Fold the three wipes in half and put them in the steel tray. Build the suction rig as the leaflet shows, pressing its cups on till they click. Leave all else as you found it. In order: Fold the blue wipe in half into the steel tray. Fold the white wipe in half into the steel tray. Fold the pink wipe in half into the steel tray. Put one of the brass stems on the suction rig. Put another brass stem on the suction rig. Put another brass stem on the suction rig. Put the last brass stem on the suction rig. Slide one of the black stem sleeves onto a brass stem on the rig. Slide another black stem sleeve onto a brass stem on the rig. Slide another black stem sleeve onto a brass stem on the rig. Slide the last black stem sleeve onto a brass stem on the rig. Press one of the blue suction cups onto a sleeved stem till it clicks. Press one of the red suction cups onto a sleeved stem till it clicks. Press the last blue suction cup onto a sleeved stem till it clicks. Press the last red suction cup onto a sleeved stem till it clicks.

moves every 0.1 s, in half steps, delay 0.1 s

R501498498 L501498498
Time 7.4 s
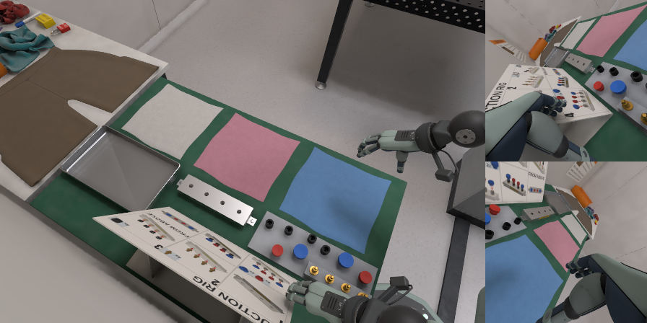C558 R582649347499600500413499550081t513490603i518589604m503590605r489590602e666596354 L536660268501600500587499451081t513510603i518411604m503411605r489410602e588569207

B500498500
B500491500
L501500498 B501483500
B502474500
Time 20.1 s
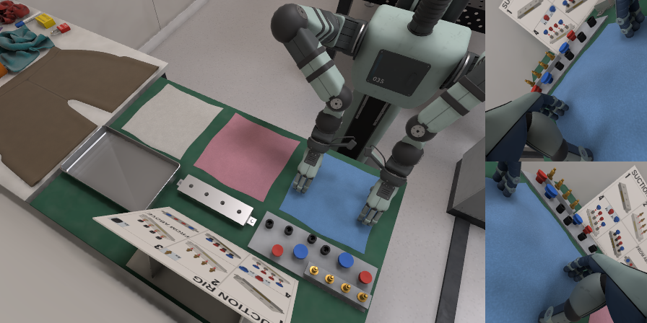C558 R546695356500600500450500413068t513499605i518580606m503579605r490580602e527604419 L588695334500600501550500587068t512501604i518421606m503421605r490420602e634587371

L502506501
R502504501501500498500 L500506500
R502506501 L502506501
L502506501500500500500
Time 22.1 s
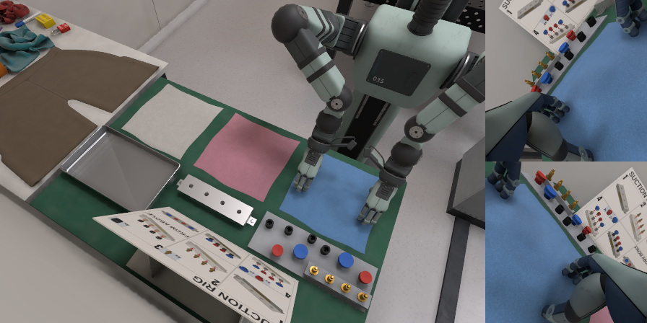C558 R547695356499600498450498413056t513505604i518571605m503578605r490572602e528604419 L588696334500600500550500587064t512501604i518426605m503424605r490428602e633587371

Rr500495500 L502506504t501493500i500504500r500505500
Rr500495500 Li500505500m500505500r500505500
Rt500505500r500495500 Lt501493501r500505500
Rt500506500r500495500 L503506502t501493501i500505500m500505501r500505500
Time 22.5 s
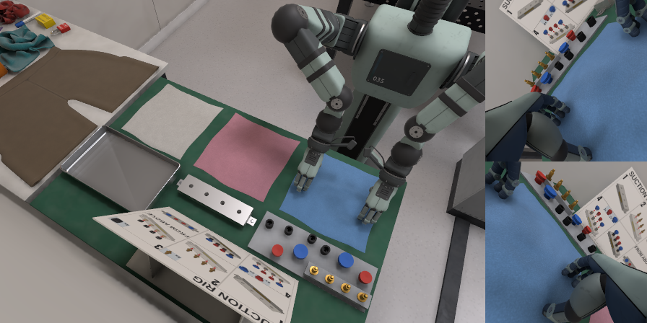C558 R547695356499600498450498413055t513507604i518570606m503579605r490566602e527605419 L588696334500600500550501587059t512498604i517428605m503426605r490434602e633587371

Rr500495500 Lt501493500m500505500r500505500
Rr500495500 Lt501494500i500505500m500505500r500505500
R502504501i500500499r500495500 Li500505500r500505500
Rr500495500 Lt500493500i500505500r500505500
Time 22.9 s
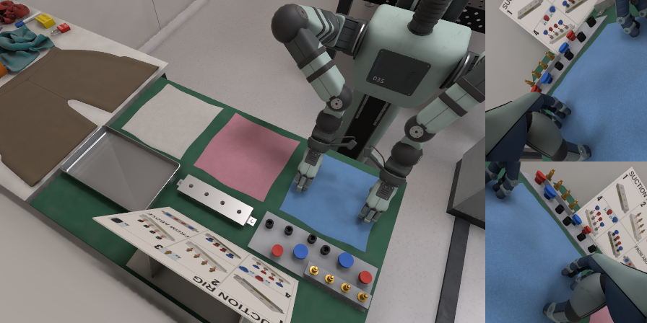C558 R547695356499600498450498414054t513508604i518570606m503579605r490560602e527605419 L588696334499600500550501587054t512496604i517432605m503428605r490440602e633587371

Rt500505500r500495500 Li500505500m500505500r500505500
Ri500501500r500495500 Li500505500m500505500r500505500
R502506501t500505500r500495500 Lt500493500i500505500m500505500r500505500
Ri500500501r500495500 L503506502i500506500m500505500r500505500
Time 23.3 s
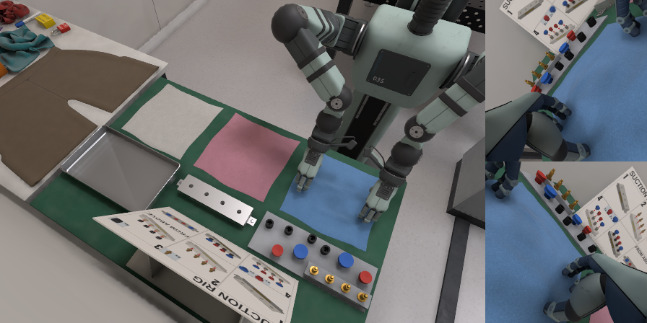C558 R547695356499600499450499413053t513509604i518570605m503579605r490554602e527604419 L588696334499600500550501587050t512494604i517434606m503430605r490446602e633587371

R502504501r500495500 Lt500493501m500505500r500505500
Rr500495500 Lt500493500i500506499m500505500r500505500
Rt500508500i500495500m500497501r499513501 Li500507499m500505500r500505500
Rt502524495i500486498m500492500r500520500 Li500507500m500505500r500505500
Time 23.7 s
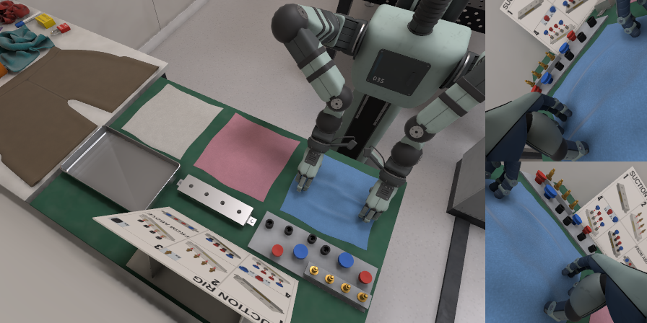C558 R547695356499600499450499413052t513510604i518570605m503579605r490549602e527604419 L588695334499600500550501587043t512492605i517437606m503435605r490452602e633587371

R502506501t503538487i499477495m500487499 L503506502t500498500m500501500r500505500
Rt504540484i499476494m500483498r500507499 Li500504500r500505500
Rt503527486i500482494m500481497r500497499 Li500506500r500505500
Rt502513495i500488497m500483498r500492500 Li500507500r500504500
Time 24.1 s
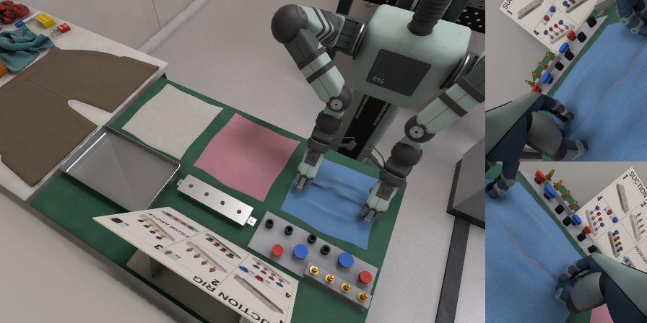C558 R546695356499600498450498413007t515542596i517550602m503573604r490567602e527605419 L588695333499600500550501587038t512490604i517443606m503435605r490458602e633587371

Rt502511495i500486495m501487498r500491500
Rt502512494i499484494m501491499r500492500 Lt501482498i500511497m500506499r500487500
Rt502515491i499482493m500493499r500493500 Lt503466491i499519492m500511497
Rm500495500r500495500 Lt505456481i499527487m500515495r500489500
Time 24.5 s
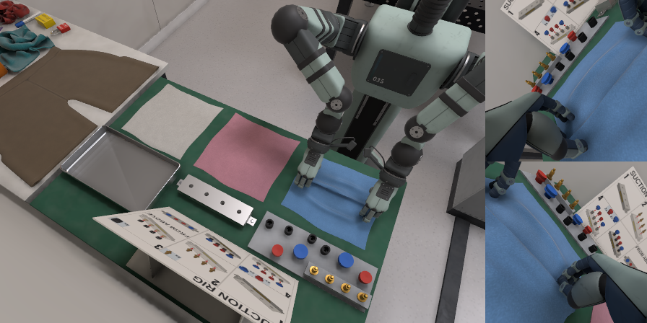C558 R547695356499600499450498413000t515546596i518550603m504555602r489558602e527605419 L588695333499600499550501587034t512487605i518445607m503436605r489460603e633587371

Rt503516490i499481492m500496500r500496500 Lt504466483i499523489m500513496r500499500
Rt503517489i499480491m500496499r500496500 Lt504475487m500509498r500504500
Ri498479491m500497499r500496500 Lt504476487i499520491m500506499
Rt504516490m500496499r500496500 Lt504474486i499522490m500506499r500505499
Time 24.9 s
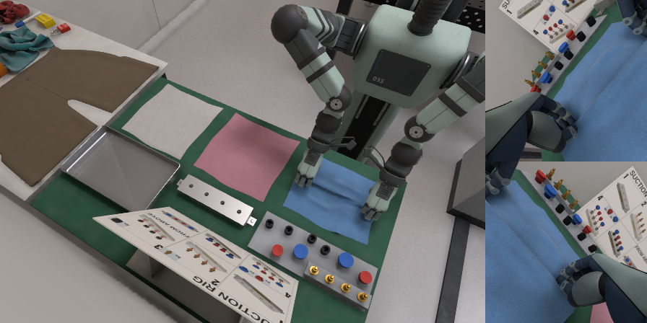C558 R547695356499600499450499413000t513549596i520546603m504550602r489552602e527605419 L588696334500600500550500587000t513466601i517455603m503451601r489450603e633587371

Lt504473484i498524489m501506499r500505499
Rt501483509i500506503m500504503 Lt504472484i498524489m501506499r500505500
Rt501486509i500503503m500501503r500494499 Lt504471482i497526487m501507498r500505500
Rt501488508i500501503m500499503r500493499 Lt505470482r500504500
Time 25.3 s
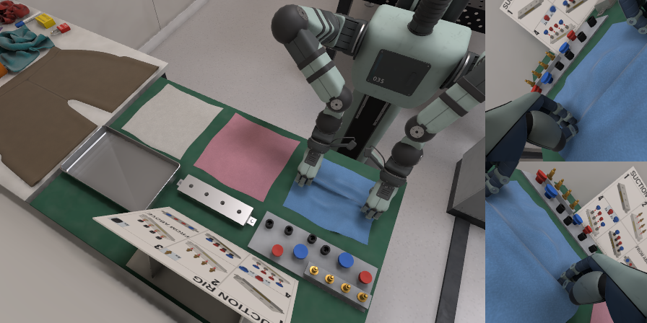C558 R547695356499600499450499413000t511549597i518544603m503551603r489550603e527605419 L588695333499600500550501587000t513466602i518456605m504455602r489456602e633587371

Rt503494505i500500502r500494500 Lt505470482i497527486m500507497r500504500
Rt503500502i500497501m500496501r500495500 Li496527485m500508497
Ri500496499m500495500r500495500 Lt506471482i496527484m500509496r500502500
Ri500496499m500497500r500495500 Lt507471482m500510496
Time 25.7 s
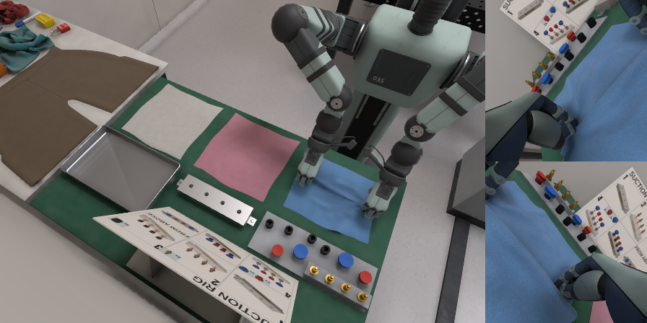C558 R547695356499600498450498413000t509540604i518543605m503550605r489543602e527604419 L588695334499600500550501587000t511463601i518458605m504454603r489460603e633587371

Rt504511497i499495498m501497499r500498500
Rt507526488i498486494m501493497 Lt507478485i497515489m500511495
Rt509538476i497479488m501489495 Li498512492
Rt510537474i497477487m501488494
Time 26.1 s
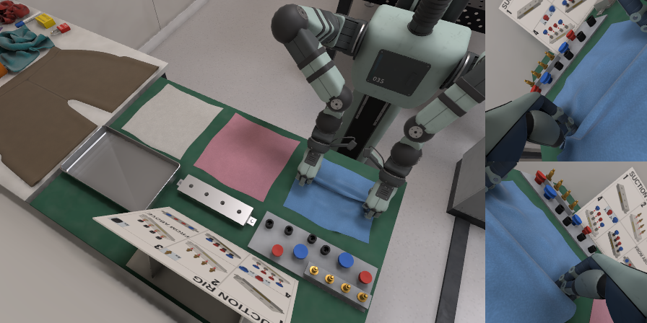C558 R546695356499600498450498413000t510543603i518542605m503548605r489539602e527604419 L588696334500600500550501587000t510456599i516471600m502454603r489462602e633587371

Ri497478487 Lt507480487
Rt509531477i497481488 Lt507483489m503508496
hold
Ri498482489
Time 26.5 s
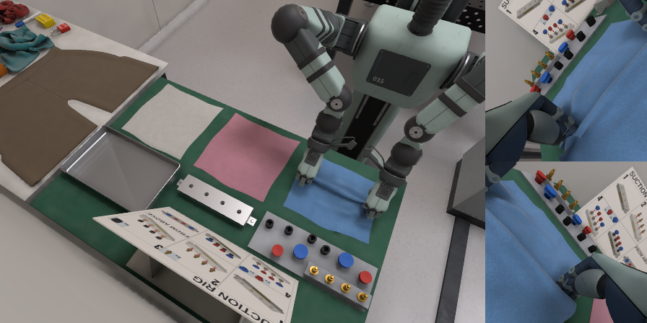C558 R546695356499600499450498413000t510549601i518538603m503550605r489540602e527604419 L588696334500600500550500587000t510452596i517468601m502457603r489461602e633587371

Ri498483490 Lm501509496
hold
hold
hold
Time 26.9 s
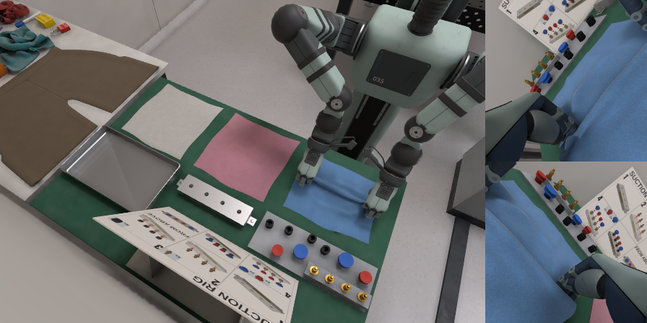C558 R547695356499600499450498413000t510549601i517538603m503550605r489540602e527604419 L588696334500600500550500587000t511451596i517468601m502457604r489461602e633587371

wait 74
R502500504 L503498502
R502494504 L503490502
R502488501 L502486501
R502490501
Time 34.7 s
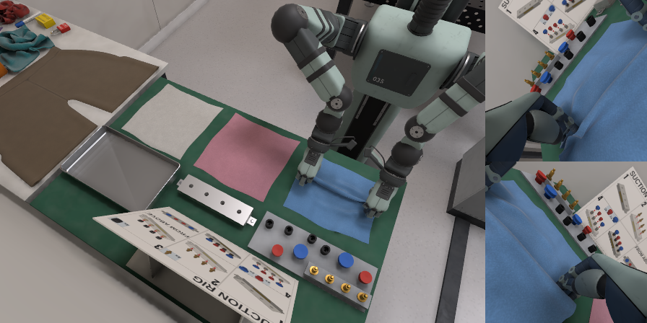C558 R547695356499600499450499413000t510549601i518538603m503550605r489540602e527604419 L588695334500600500550500587000t511450596i517469601m502457604r489461602e633587371

L501496503
hold
hold
hold
hold
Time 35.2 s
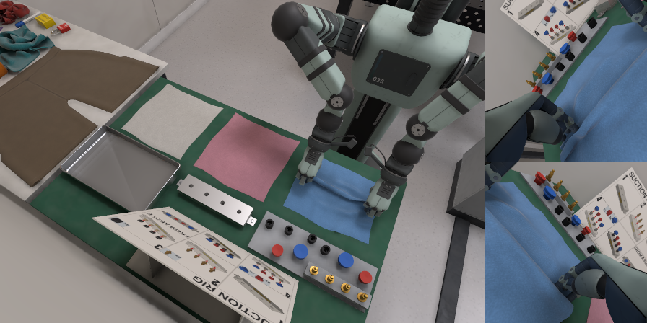C558 R547694356499600499450499413000t510549601i517538603m503550605r489540602e528603420 L588694334500600500550500587000t511450596i517469600m502457604r489461602e634586372

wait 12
Rt508526482i498484490m500488495r500502500
Rt506518487i499487492m500490496
Rt506521486i499486492m501489496r501500500
Rt509530479i499484490m502488495
Rt509530479i499484490m502487494r500499500
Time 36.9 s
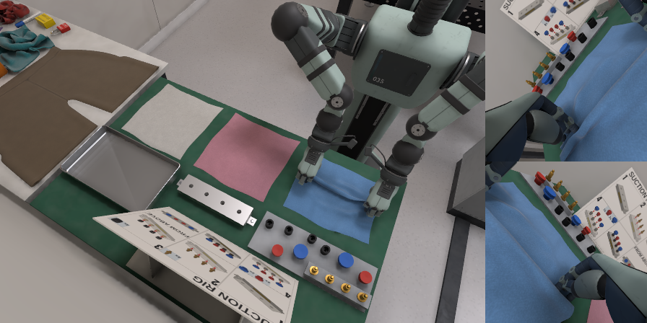C558 R547694356499600499450499413000t510548601i517536602m502550605r489541602e527603420 L588694334500600500550500587000t511450596i517469600m502457604r489461602e634586372

R502496501t509530478i499484491 L502496501
R502486501 L502486501
R502474501 L502474501
R502468504t509529478 L503468502
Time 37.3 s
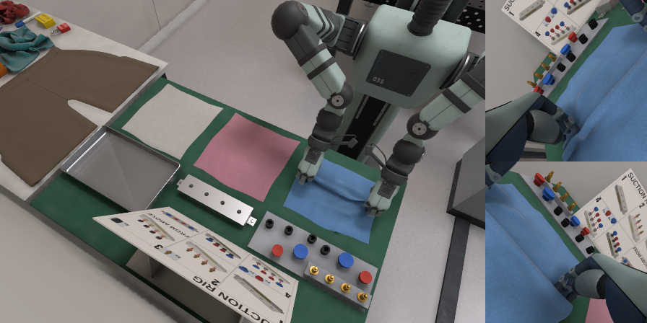C558 R547692356499600499450499413000t510550601i517538603m502550605r489540602e528603420 L588692334500600500550500587000t511450596i516469600m502457604r489461602e634585372

R502472504503500499500i498482489 L502472504
R502484501 L502484501
R500494500500500500500
R500500500t506521487i499487492m502490495r500502500 Lt505487492i499509494m502507496r500496500
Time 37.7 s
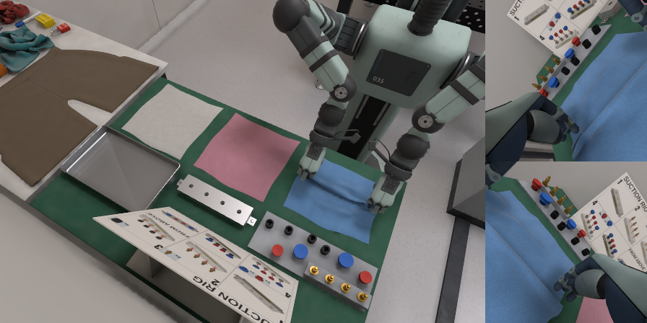C558 R547687356500600500450500413000t511550600i517537603m502550605r489540602e528600422 L588688334500600500550500587000t511450596i516469600m502457604r489461602e637582374

Rt504511493i500491494m501492497 Lt504493498i500505496m502505497
Rt503506497i500494496m501494498 Lt503500503i501500499m502503499r500497500
Rt502503499i502497497m501495498 Lt501507507i502497500m501501500
R503498502t502496502i503503499m501497499 Lt500515509i502493501m500499500
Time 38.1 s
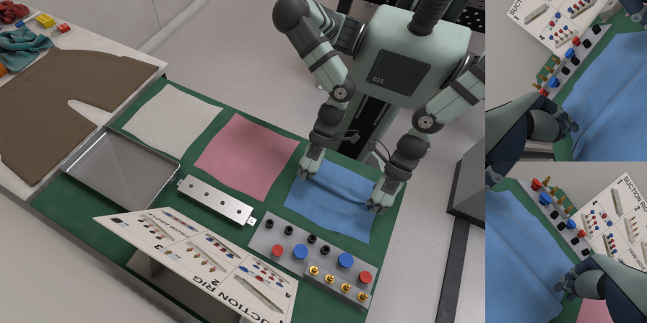C558 R547687356500600500450500413000t510549601i518535601m502549605r489542602e528600423 L588688334500600500550500587000t512450598i518467601m503456605r489458602e637582374

R503498502t500491503i500506501m501499500 L501498503t498515507i501494501m500500499
R503498502m500499500 Lt498513505i501496500m500501500
Ri500504501 Li501497500m500502500
Rt499493502
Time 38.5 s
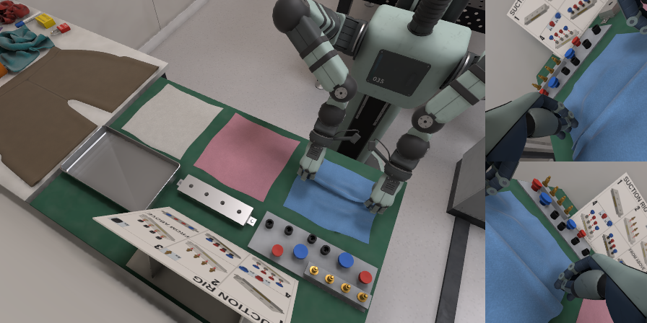C558 R547687356500600500450500413000t511546602i519539601m503549606r489542602e528600422 L588688334500600500550500587000t512452602i519462601m503456605r489458602e637582374

Lt497512504i502497501
Ri502502501 Lt497511503
Lt497511503
Rt499494503i502500500 Lt497511502i502499501
R502498504t499488504i502505502m500504501r500506501 L503498502t496517504i502497502m500495501r500494501
Rt498475505i502517503m500511500r500513501 L502498504t496525505i502483503m500484501r500487501
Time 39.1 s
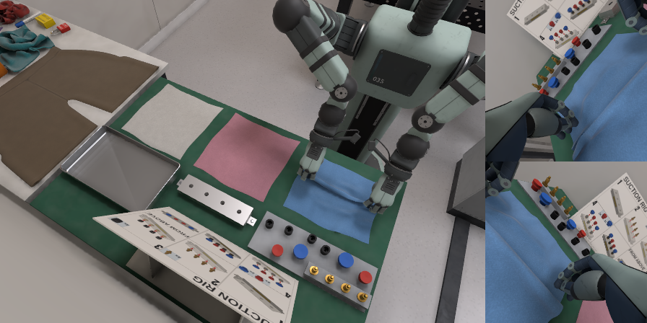C558 R547687356500600500450500413000t511545602i520539601m503549606r489542602e528600422 L588688334500600500550500587000t512454602i521461601m503457605r489458602e637582374

R504498505t498470504i501528502m500515500r499523501 L503498507498500499500t496533505i501472502m499474502r500478500
Rt500473502i499525501m500517500r500523499 L502498508t499527502i500475501m501482500r500478499
R503498502t501483499i498516500r501516499 Lt501516499i499483500m501487499
R503498502t502491499i498507501m501506500r501507499 Li499493500
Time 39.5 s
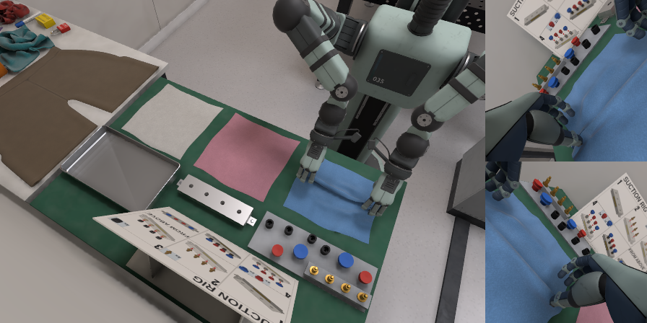C558 R547687357500600500450500413032t509518607i522562603m503563606r489562603e528599423 L589688335500600499550500587033t509483607i523438604m502437607r489439603e637582375

Ri498502501 L503500502t502503498i498497500
R502500501t501499499 L503502502i497499501
R502502501t501500499 L501502503i497500501
R502504501i499500500 L501504503
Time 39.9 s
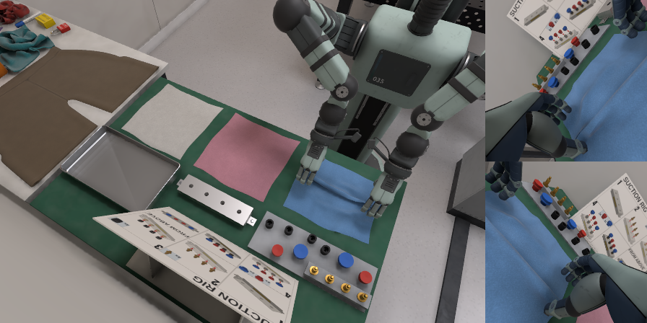C558 R547687357500600500450500413047t511510606i519569604m503569606r490569602e528599423 L589688335500600499550500587046t511490605i521431604m503432605r489431602e637582375

R502504501t501500499m500500499 L502504501t501500500
R502506501t501500499i499500501 L502506501
R502506501 L502506501i499500501
R502506501 L502506501
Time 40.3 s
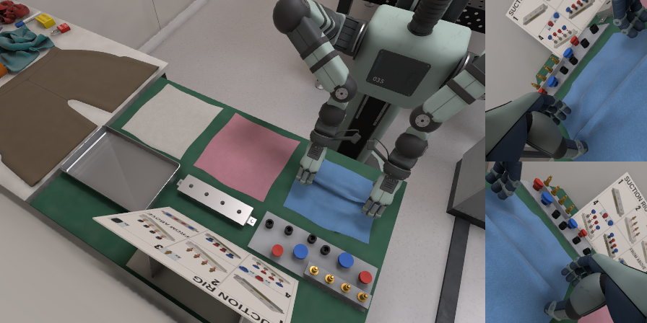C558 R548688357500600500450500413046t512510605i518569605m503568605r490569602e528600422 L589689335500600500550500587046t512490605i519431605m503431605r489431602e636583375

R502506501 L502508501t501500499i499500500
R502506501 L502508501
R502506501 L502504501
R501504503 L502502501
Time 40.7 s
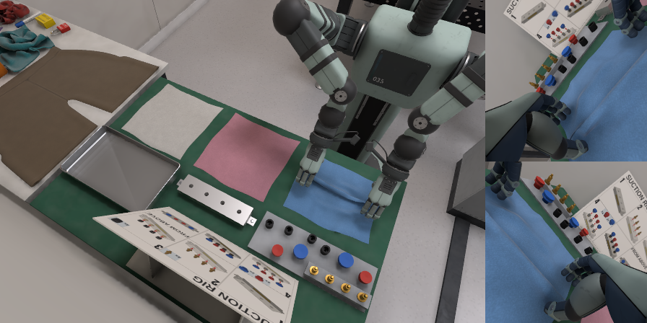C558 R548690357500600500450500413046t512510605i518569605m503568605r490569602e528601421 L589691335500600500550500587046t512490605i518431605m503431605r489431602e635584374

hold
L502500501
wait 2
R502500501 L502500501
R502506501 L502506501
